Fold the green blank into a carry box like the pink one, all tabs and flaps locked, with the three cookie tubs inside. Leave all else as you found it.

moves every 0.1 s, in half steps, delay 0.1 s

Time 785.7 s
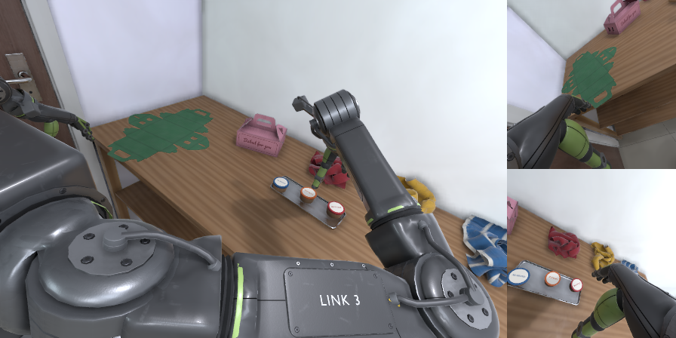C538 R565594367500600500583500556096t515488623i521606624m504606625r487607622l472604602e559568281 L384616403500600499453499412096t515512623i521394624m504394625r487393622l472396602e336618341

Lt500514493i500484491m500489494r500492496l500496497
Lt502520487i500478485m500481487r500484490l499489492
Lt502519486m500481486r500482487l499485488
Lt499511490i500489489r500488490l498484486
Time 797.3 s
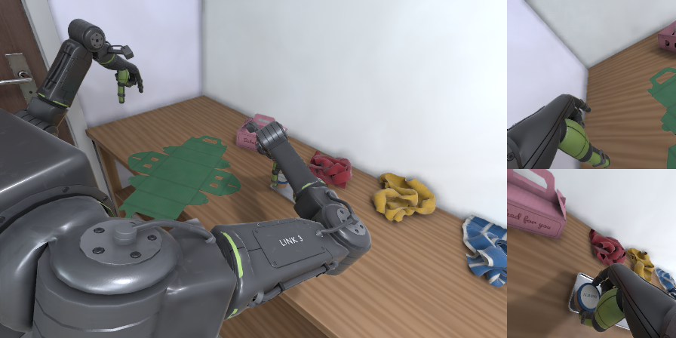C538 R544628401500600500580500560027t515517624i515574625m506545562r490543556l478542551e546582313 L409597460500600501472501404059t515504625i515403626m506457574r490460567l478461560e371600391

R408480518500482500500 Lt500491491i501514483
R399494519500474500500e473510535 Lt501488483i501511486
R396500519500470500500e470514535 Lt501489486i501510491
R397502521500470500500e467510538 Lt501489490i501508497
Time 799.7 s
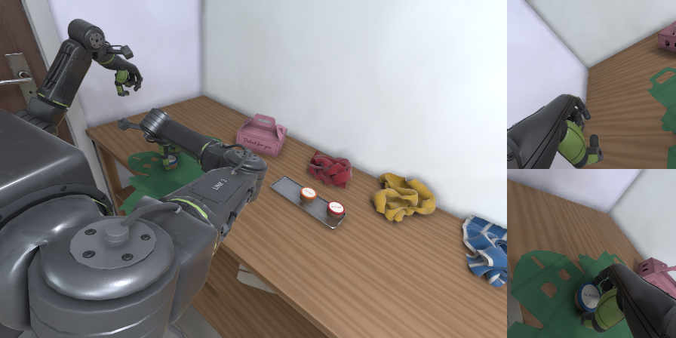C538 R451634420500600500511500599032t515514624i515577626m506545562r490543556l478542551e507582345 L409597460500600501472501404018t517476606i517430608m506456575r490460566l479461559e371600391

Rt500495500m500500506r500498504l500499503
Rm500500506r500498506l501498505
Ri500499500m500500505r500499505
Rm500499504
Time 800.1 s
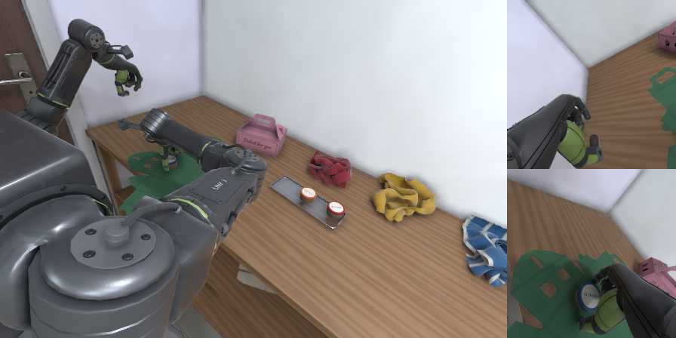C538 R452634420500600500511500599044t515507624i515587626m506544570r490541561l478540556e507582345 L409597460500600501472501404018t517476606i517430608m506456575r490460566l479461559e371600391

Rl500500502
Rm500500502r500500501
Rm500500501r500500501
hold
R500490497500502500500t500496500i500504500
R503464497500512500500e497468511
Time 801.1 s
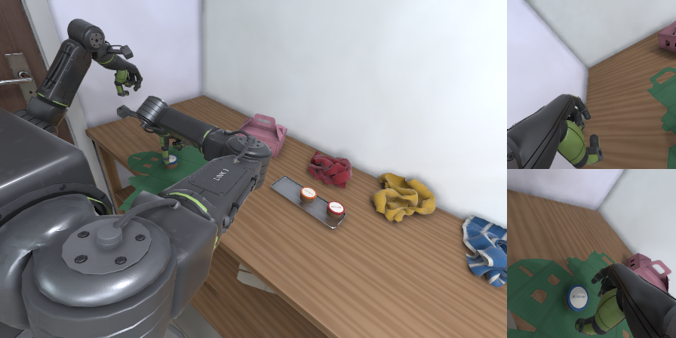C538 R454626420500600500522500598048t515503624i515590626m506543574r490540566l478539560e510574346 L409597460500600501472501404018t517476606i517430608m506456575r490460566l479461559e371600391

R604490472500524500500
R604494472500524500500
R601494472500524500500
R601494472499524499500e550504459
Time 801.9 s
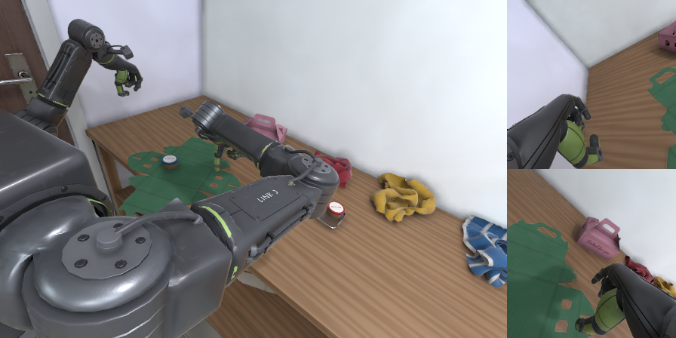C538 R501621409500600500559500581048t515503624i515590626m506543574r490540566l478539560e537572329 L409597460500600501472501404018t517476606i517430608m506456575r490460566l479461559e371600391

R603496474500524500500
R603496474500524500500
R603494474500524500500
R601494472499524499500
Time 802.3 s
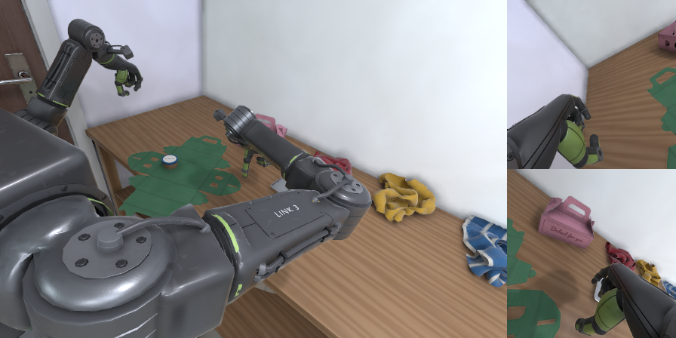C538 R524620403500600500573500569048t515503624i515590626m506543574r490540566l478539560e545571319 L409597460500600501472501404018t517476606i517430608m506456575r490460566l479461559e371600391

R601494472499524499500
R604494472500524500500
R603494474500524500500
R593494475500524500500
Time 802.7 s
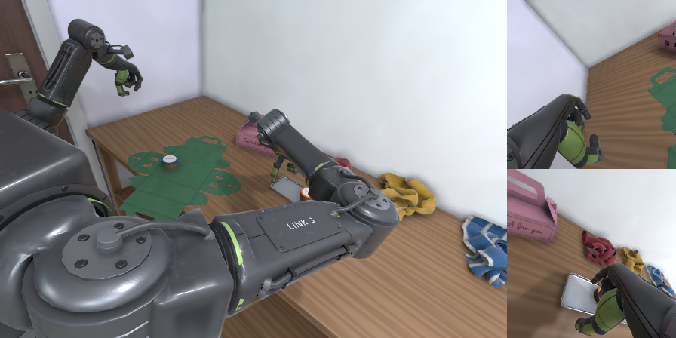C538 R547620397500600500584500554048t515503624i515590626m506543574r490540566l478539560e551569311 L409597460500600501472501404018t517476606i517430608m506456575r490460566l479461559e371600391

R577494480501524499500
R556496485501518499500
R535496489500512500500
R515498493
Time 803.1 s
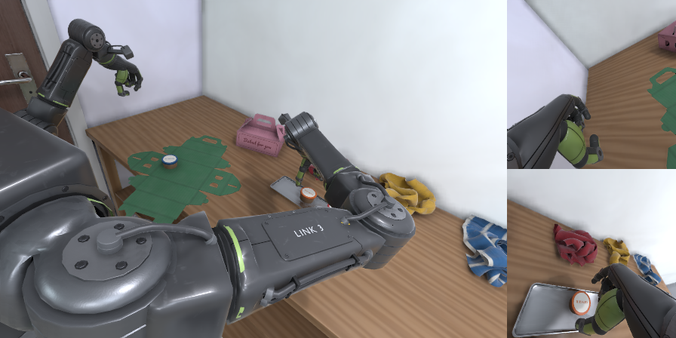C538 R565619393500600500592500539048t515503624i515590626m506543574r490540566l478539560e553568307 L409597460500600501472501404018t517476606i517430608m506456575r490460566l479461559e371600391

R503498497
hold
hold
hold
R497500497
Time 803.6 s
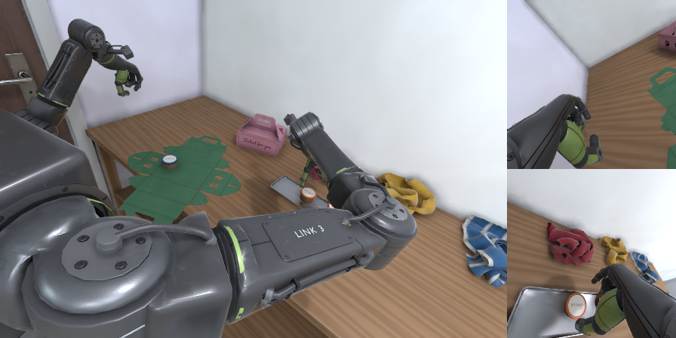C538 R567619393499600500593501537048t515503624i515590626m506543574r490540566l478539560e553568306 L409597460500600501472501404018t517476606i517430608m506456575r490460566l479461559e371600391

R494518494
R493536490
R494544492
R497546494
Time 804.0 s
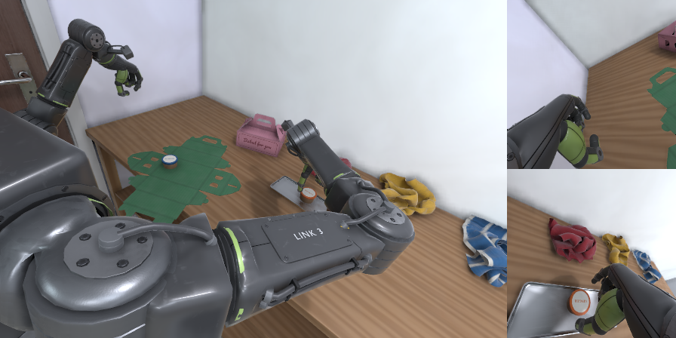C538 R566623392500600500593500537048t515503624i515590626m506543574r490540566l478539560e553570306 L409597460500600501472501404018t517476606i517430608m506456575r490460566l479461559e371600391

R497542497
R497532497
R499516499
hold
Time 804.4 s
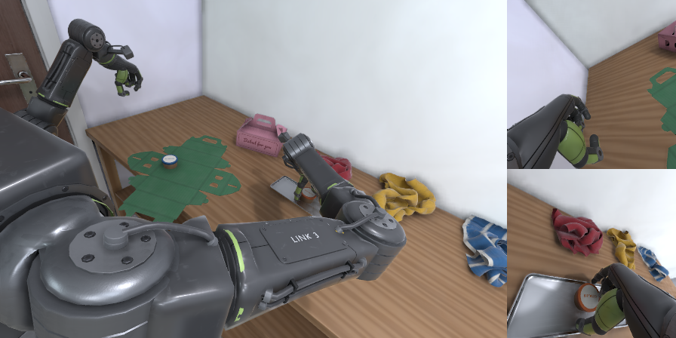C538 R565632391500600500593501537048t515503624i515590626m506543574r490540566l478539560e552574306 L409597460500600501472501404018t517476606i517430608m506456575r490460566l479461559e371600391

hold
Rt500506500i500495500
Rt500512500i500489500
R500500497t500512500i500489500
Rt500511500i500488500
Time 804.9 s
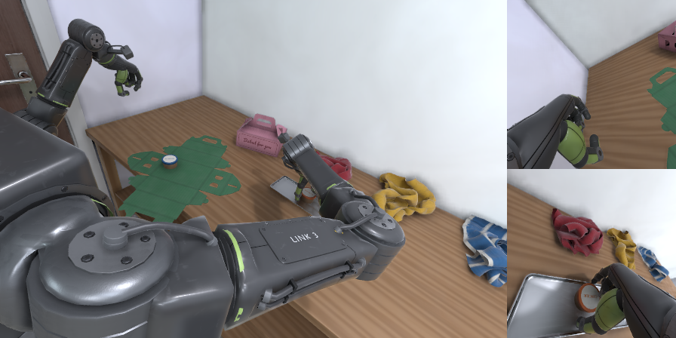C538 R565633392500600500593500537043t515508624i515589625m506543574r490540566l478539560e552574306 L409597460500600501472501404018t517476606i517430608m506456575r490460566l479461559e371600391

R498500496500500500500t500497500i500488500
Ri500488500
Rt500500499i500498500
R499500499t500509499i501497499m500500498r500500498l501500498
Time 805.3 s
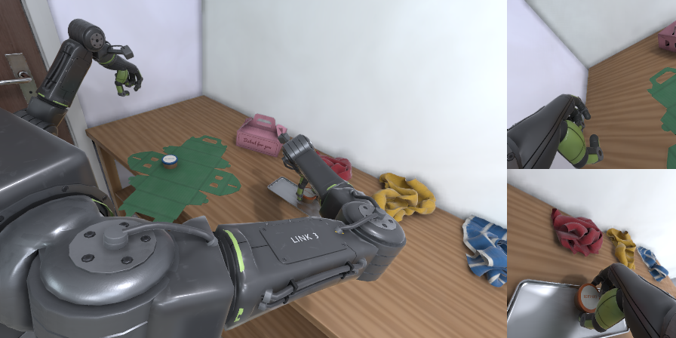C538 R566633391500600500593500537032t515514624i515578626m506543574r490540566l478539560e552574306 L409597460500600501472501404018t517476606i517430608m506456575r490460566l479461559e371600391

Rt501514499i502494499m500500497r500500497
Rt501510500i501493499m500500497r500500497l501500497
Rt502513499i501490499m500500497r500500497
Rt502513499i500490499m500500497r500500497l501500498
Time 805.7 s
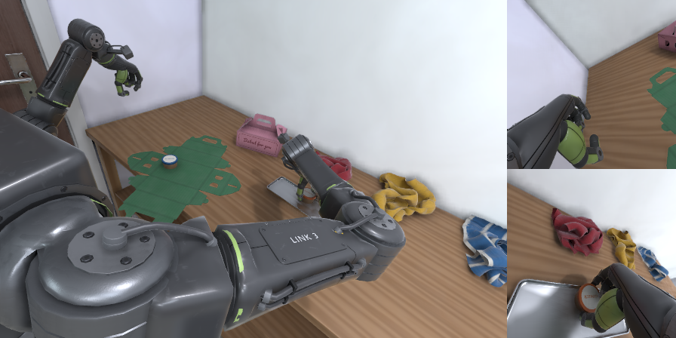C538 R565633391500600500593500537029t514516624i516576625m506543572r490540564l479539558e552574306 L409597459500600501472501404018t517476606i517430608m506456575r490460566l479461559e371600391

Ri500489498m500500497r500500497l500500498
Rm500500497r500500497l500500498
Rm500500497l500500498
Rt504512498m500500497r500501497l500501498
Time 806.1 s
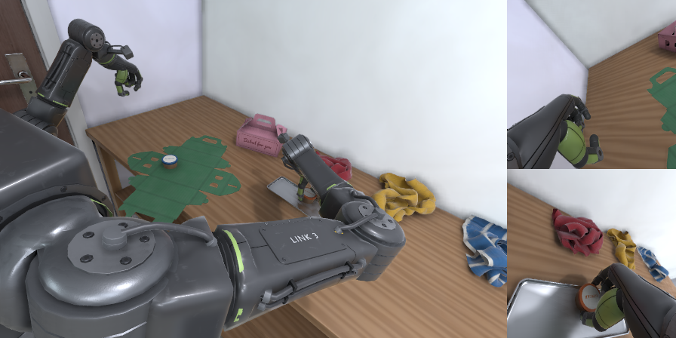C538 R565633391500600500593500538027t512517624i515576625m506544568r490540560l479539555e552574306 L409597460500600501472501404018t517476606i517430608m506456575r490460566l479461559e371600391

Rm500500497l500501498
hold
Rm500501498r499501499l500501498
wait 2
R500474497m500501499r500501499
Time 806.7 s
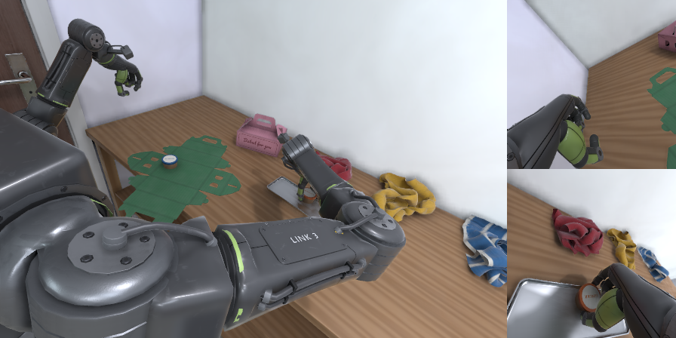C538 R565633391500600500593500538028t512517624i515576625m506544563r490541557l478541551e552574306 L409597460500600501472501404018t517476606i517430608m506456575r490460566l479461559e371600391

R493448499
R465442505500498500500
R430456510500494500500
R407474513500484500500
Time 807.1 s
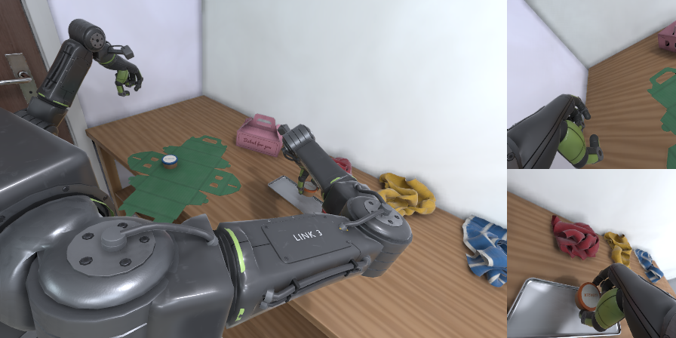C538 R564626391500600500593500538027t515518624i515575625m506545563r490542556l478541551e553571306 L409597460500600501472501404018t517476606i517430608m506456575r490460566l479461559e371600391

R397490515500476500500
R394500515500472500500t500512499i502489499r500501499
R396502514500470500500
R396500514500468500500
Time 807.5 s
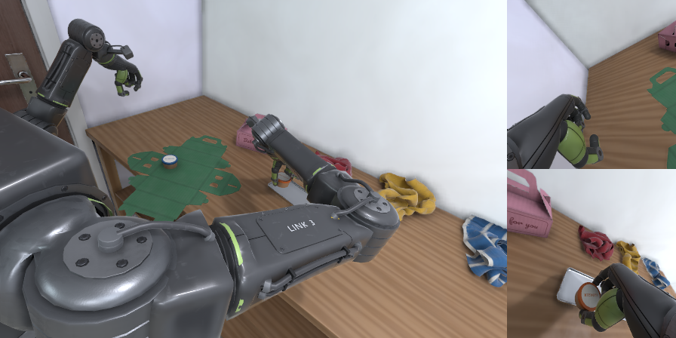C538 R540622395500600500585500553027t515518624i515575625m506545563r490542556l478541551e550571311 L409597460500600501472501404018t517476606i517430608m506456575r490460566l479461559e371600391

R396498514499470501500
R396498514499470501500e473510540
R394500515500470500500e470514540
R396502514501470501500
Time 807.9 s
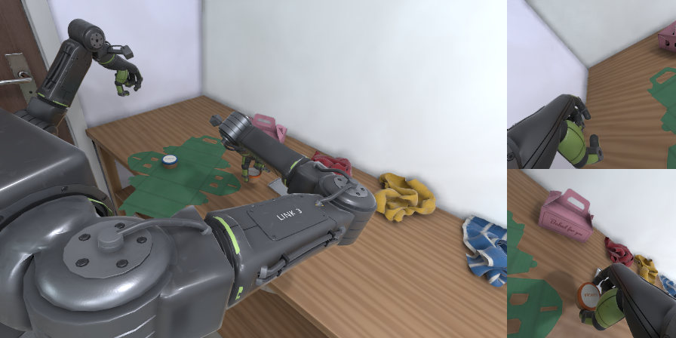C538 R520622398500600500573500569026t514519625i515575625m506545563r490543556l478541551e545572319 L409597460500600501472501404018t517476606i517430608m506456575r490460566l479461559e371600391

R396500514501470501500
R396500514500470500500
R397500515500470500500
R398500514501470501500
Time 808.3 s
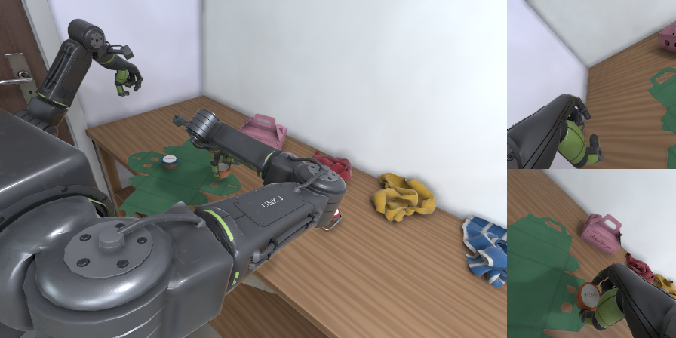C538 R493623402500600500552500585026t514519625i515575625m506545563r490543556l478541551e537574329 L409597460500600501472501404018t517476606i517430608m506456575r490460566l479461559e371600391

R397500512501472501500
R397502512500476500500
R401506514500482500500e437514540
R428526509501490501500
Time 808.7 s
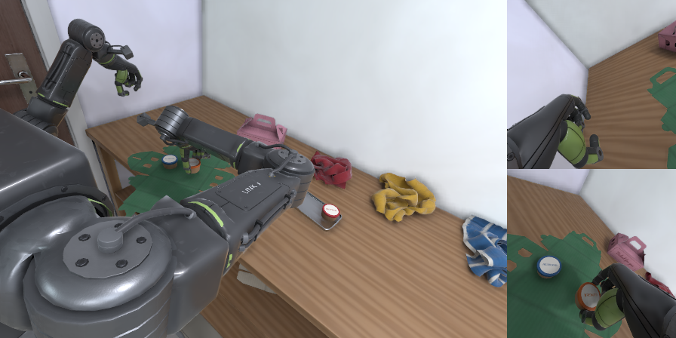C538 R470624406501600500533500594026t514519625i515575625m506545563r490543556l478541551e525574339 L409597460500600501472501404018t517476606i517430608m506456575r490460566l479461559e371600391

R460546504501496501500t500511498i501488498
R484542499
R499528499t500508499i501491499
R500514497t500503500i500497500
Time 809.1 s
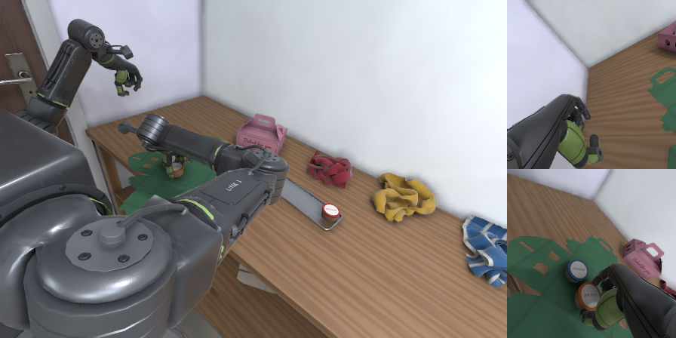C538 R459631407500600500528500596026t514519625i515575625m506545563r490543556l478541551e517579342 L409597460500600501472501404018t517476606i517430608m506456575r490460566l479461559e371600391

Rt501499500i500501500
Rt501497500i500504500
Rt501495500i500505500
R501498499t501488500i500512500m500499505r500498504l500500503
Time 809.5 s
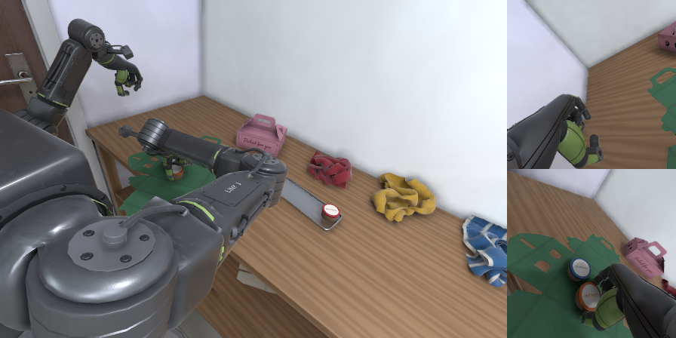C538 R459634407500600500528500596028t514517625i515577626m506545563r490543556l478541551e517580342 L409597460500600501472501404018t517476606i517430608m506456575r490460566l479461559e371600391

Rt501491500i500508500m500498507r500499503l500499503
Rm500499508r500498507l501498506
Rm500500506r500499504l500499504
Rm500500505l500500503
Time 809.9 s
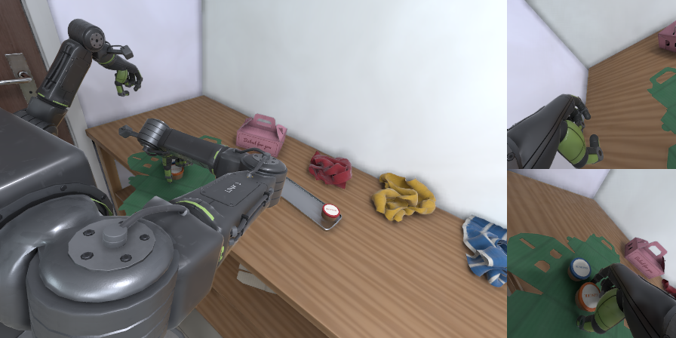C538 R459634407500600500528500596043t515507625i515587626m506544569r490541559l478540554e517580342 L409597460500600501472501404018t517476606i517430608m506456575r490460566l479461559e371600391

Rr500500502l500500502
Rr500500502
Rr500500502
R501492499500502500500t500496500i500504500r500500502l501500501
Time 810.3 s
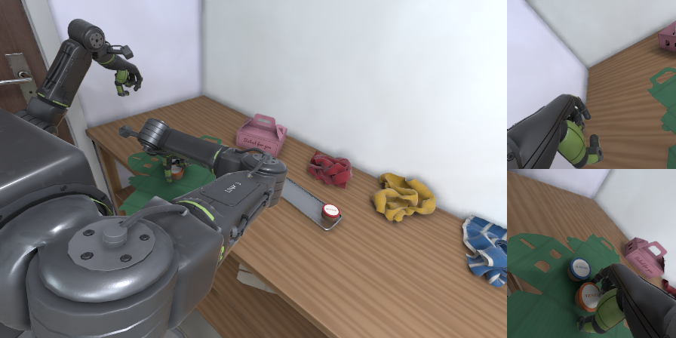C538 R459634407500600500528500596043t515507625i515587626m506544574r490540564l478540558e517580342 L409597460500600501472501404018t517476606i517430608m506456575r490460566l479461559e371600391

R503468497500508500500r500500502
R510444496500516500500l501500501
R541444486500518500500
R576458478500518500500
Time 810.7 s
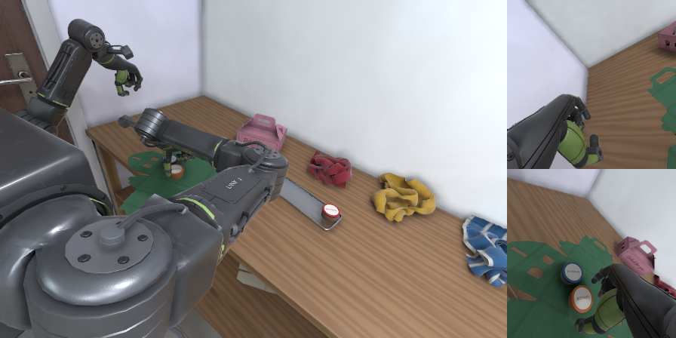C538 R461626407500600500536500593049t515503625i515590626m506544574r490540566l479539559e517577343 L409597460500600501472501404018t517476606i517430608m506456575r490460566l479461559e371600391

R597478474500518500500
R603490474500520500500e564498453
R603494474500520500500e558504451
R603496474500518500500
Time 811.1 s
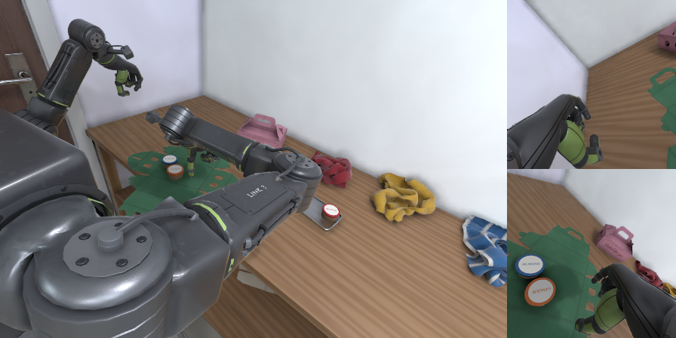C538 R482622402500600500549500587049t515503625i515590626m506544574r490540566l479539559e530574335 L409597460500600501472501404018t517476606i517430608m506456575r490460566l479461559e371600391

R603494474500518500500
R603494474499518499500
R600494474499518499500
R600496474500520500500
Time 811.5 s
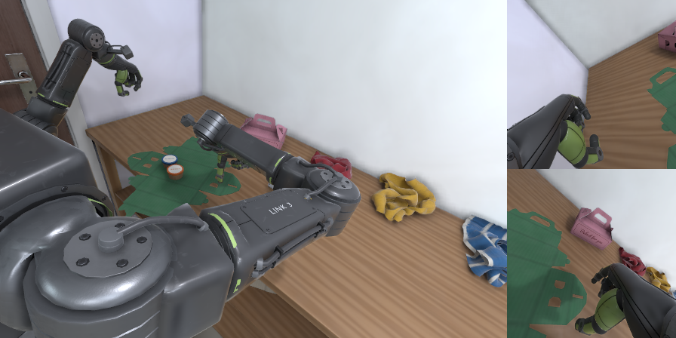C538 R505621397500600500561500579049t515503625i515590626m506544574r490540566l479539559e542573323 L409597460500600501472501404018t517476606i517430608m506456575r490460566l479461559e371600391

R603496474500520500500
R603496474500518500500
R603494474500518500500
R603494474500520500500
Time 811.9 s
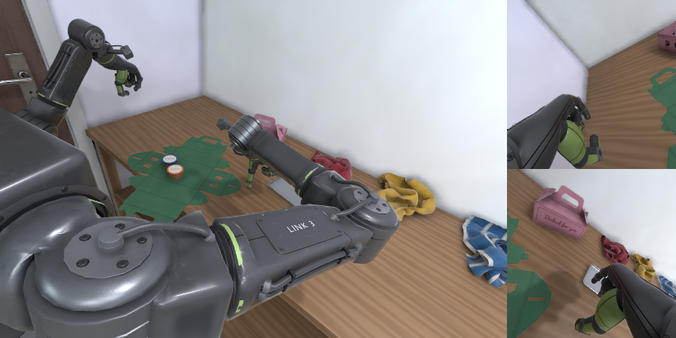C538 R528621391500600500572500570049t515503625i515590626m506544574r490540566l479539559e551571310 L409597460500600501472501404018t517476606i517430608m506456575r490460566l479461559e371600391

R601494475500520500500
R601494475500518500500
R600494474500518500500
R601496472501520499500
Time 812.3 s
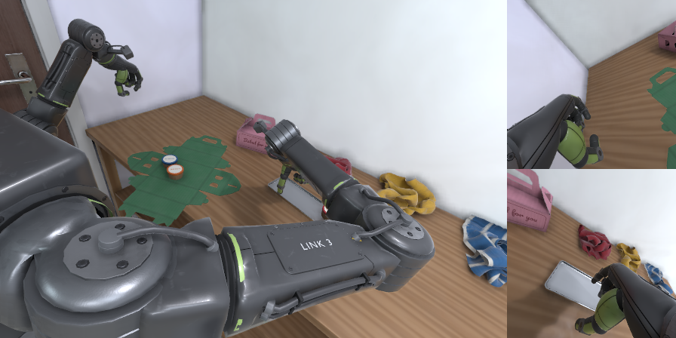C538 R551620386499600500581501558049t515503625i515590626m506544574r490540566l479539559e555569300 L409597460500600501472501404018t517476606i517430608m506456575r490460566l479461559e371600391

R603496474501520499500
R598496475499518499500
R590494478500518500500
R577494480501518499500
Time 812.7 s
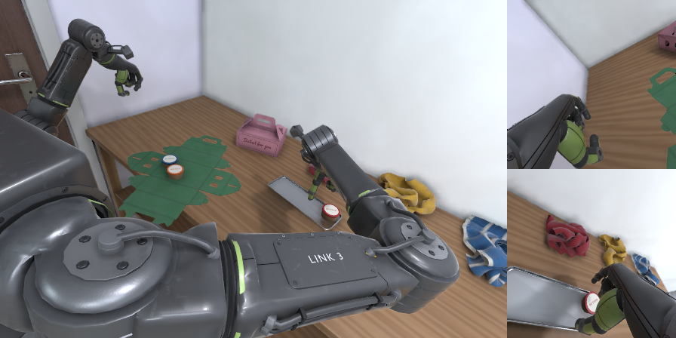C538 R573619381500600499589501546049t515503625i515590626m506544574r490540566l479539559e558568293 L409597459500600501472501404018t517476606i517430608m506456575r490460566l479461559e371600391

R556494485501514499500
R535496489500508500500 L499498499
R517496494500504500500
hold
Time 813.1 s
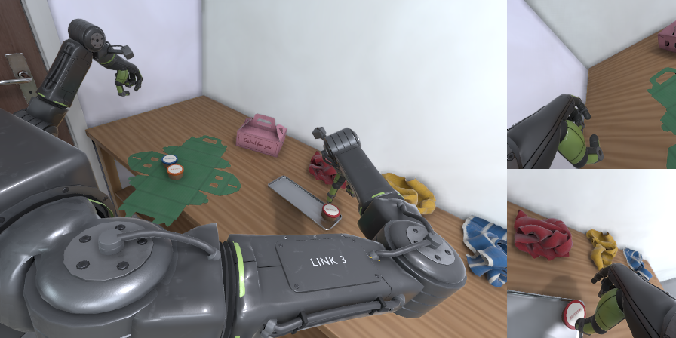C538 R584619378499600500593501538049t515503625i515590626m506544574r490540566l479539559e558567292 L409597460500600501472501404018t517476606i517430608m506456575r490460566l479461559e371600391

hold
R499498499
R496498496
R477498484
R463498473
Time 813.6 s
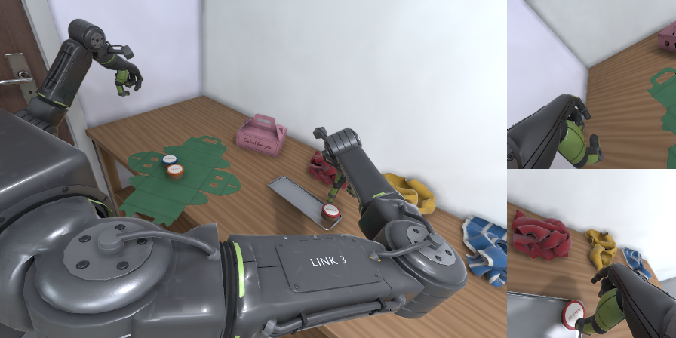C538 R584619378499600500593501537049t515503625i515590626m506544574r490540566l479539559e558567291 L409597460500600501472501404018t517476606i517430608m506456575r490460566l479461559e371600391

R474498478
R490498490
hold
hold
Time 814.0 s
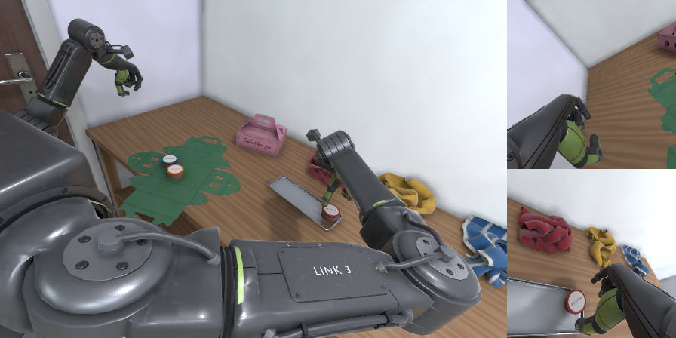C538 R579619374500600500593500537049t515503625i515591626m506544574r490540566l479539559e559567287 L409597459500600501472501404018t517476606i517430608m506456575r490460566l479461559e371600391

hold
hold
R497496500
hold
hold
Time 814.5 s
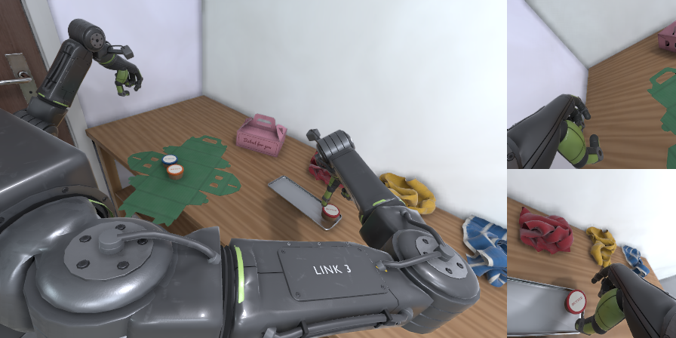C538 R579619374499600500593501537049t515503625i515591626m506544574r490540566l479539559e559567288 L409597460500600501472501404018t517476606i517430608m506456575r490460566l479461559e371600391

hold
R497528500
R496556499
R496562499
R499550499
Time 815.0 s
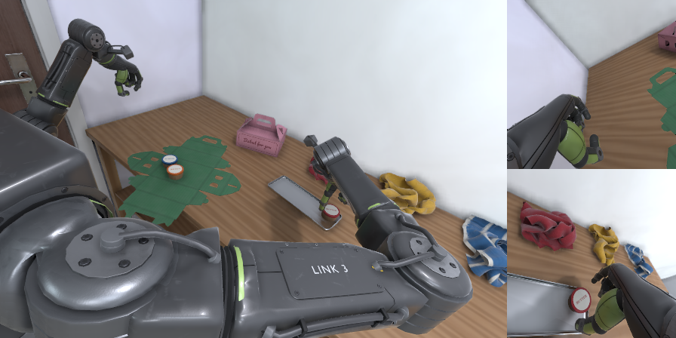C538 R579623374499600500593501537049t515503625i515591626m506544574r490540566l479539559e558569288 L409597460500600501472501404018t517476606i517430608m506456575r490460566l479461559e371600391

R499530499
hold
hold
Rt500505500i500495500
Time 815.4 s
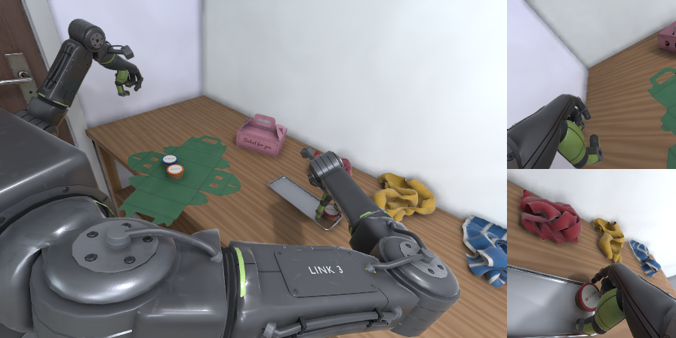C538 R579632375500600500593500537049t515503625i515591626m506544574r490540566l479539559e558572289 L409597460500600501472501404018t517476606i517430608m506456575r490460566l479461559e371600391

Rt500511500i500489500
Rt500511500i500489500
Rt500510500i500489500
Rt500510500i500496500
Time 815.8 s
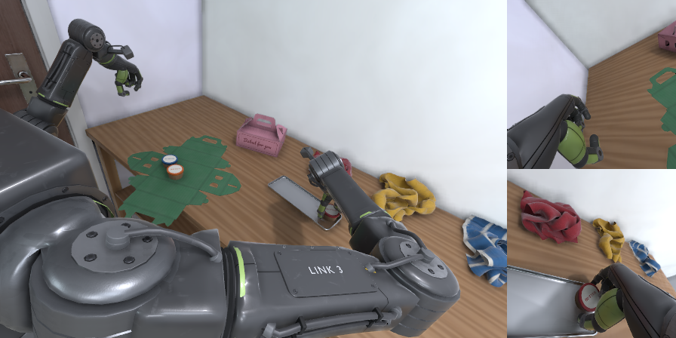C538 R579632375500600500593500537035t515513625i515581626m506544574r490540566l479539559e558572289 L409597460500600501472501404018t517476606i517430608m506456575r490460566l479461559e371600391

Rt500509500i500502500
Rt500498500i500498500
Rt500499499i500492499m500500499r500500499l500500499
Rt500503499i501485498m500500497r500500497l500500497
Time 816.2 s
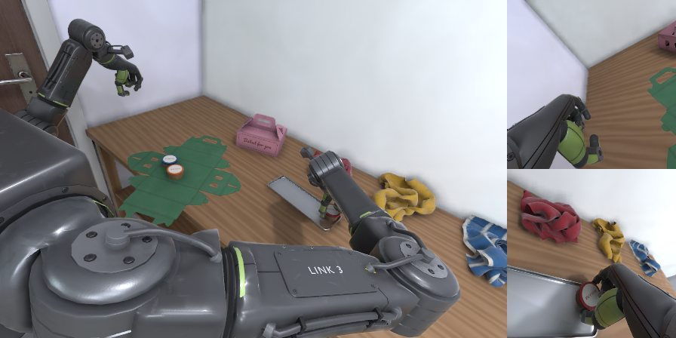C538 R579632375500600500593500537029t515518625i515580626m506544574r490540566l479539559e558572289 L409597460500600501472501404018t517476606i517430608m506456575r490460566l479461559e371600391

Rt500508498i501488498
Rt501513498i501488498m500500497r500500497
R499498499m500500497r500500497l501501498
Rm500500497l501501498
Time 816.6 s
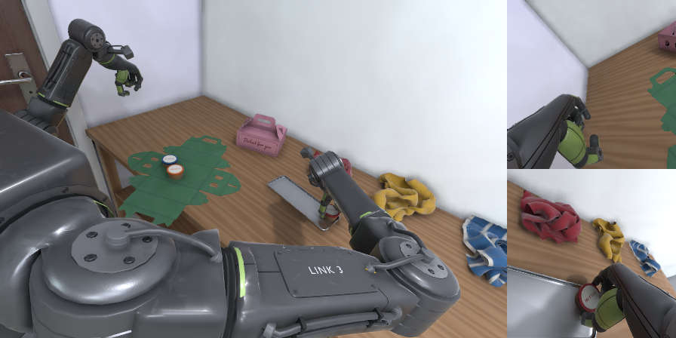C538 R579632374500600500593500537027t514517624i515575625m506544571r490540563l479540556e558572289 L409597460500600501472501404018t517476606i517430608m506456575r490460566l479461559e371600391

Rm500500497r500500497l500501498
Rm500500497r500500497l500500498
hold
Rm500500497r500501497l500500498
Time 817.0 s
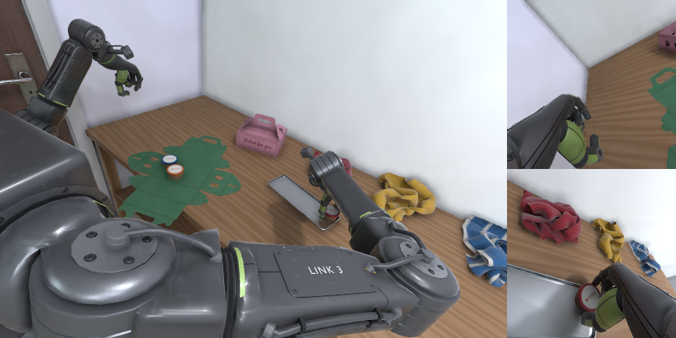C538 R579632374500600500593500537027t515517624i515575625m506544566r490540559l479540553e558572289 L409597460500600501472501404018t517476606i517430608m506456575r490460566l479461559e371600391

hold
R499494499
R499470499m500501498r499501499l500501499
R493444502
R461444512501498499500
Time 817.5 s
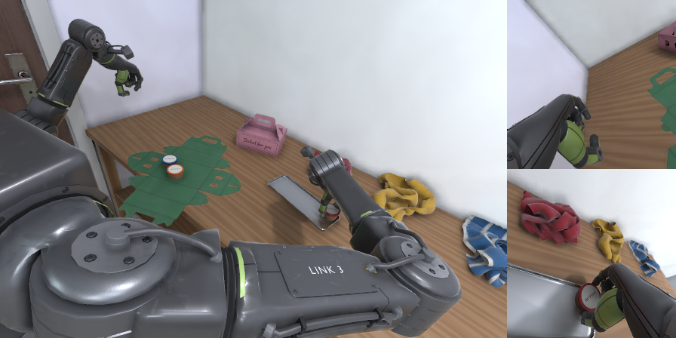C538 R579630374499600500593501537027t515517624i515575625m506544564r490541557l478541552e558571289 L409597460500600501472501404018t517476606i517430608m506456575r490460566l479461559e371600391

R427460524499492499500r500502499
R406478535499480499500
R398494538500470500500
R396500536501464501500
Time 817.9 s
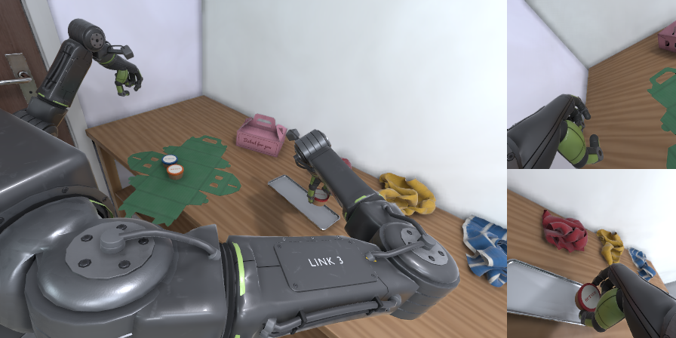C538 R565621379500600500590500544027t515517624i515575625m506545563r490543556l478542551e557569293 L409597460500600501472501404018t517476606i517430608m506456575r490460566l479461559e371600391

R398500535500464500500
R398500535500464500500
R396500536500464500500
R396500536500464500500
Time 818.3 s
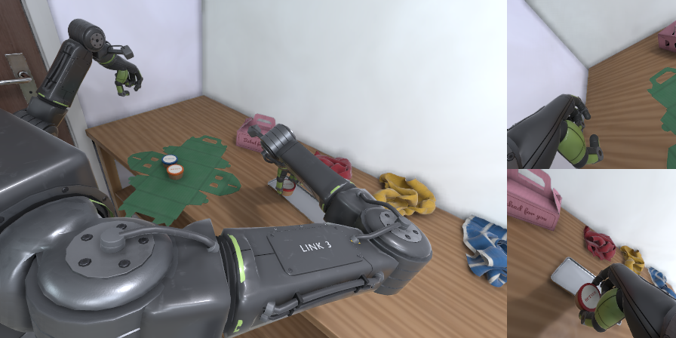C538 R545622387501600500577500564027t515517624i515575625m506545563r490543556l478542551e555571301 L409597460500600501472501404018t517476606i517430608m506456575r490460566l479461559e371600391

R396500536500464503500
R399500536500464503500
R399500536500466500500
R398500535500466500500
